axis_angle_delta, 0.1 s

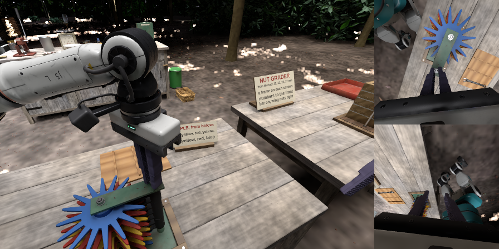R 415 -191 263, -26 43 -87, -86 -51 0, 50. L 361 191 224, 0 0 -100, 25 97 0, 12. Base. Camera 153 31 533, 78 29 -55, 35 -94 0

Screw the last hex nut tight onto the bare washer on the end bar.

right position: 0.0 0.0 0.1
left position: -0.1 0.0 0.0; rotation: 0.00 0.02 -1.00 2.4; gripper: 0.0
base: 0.0 0.0 0.0
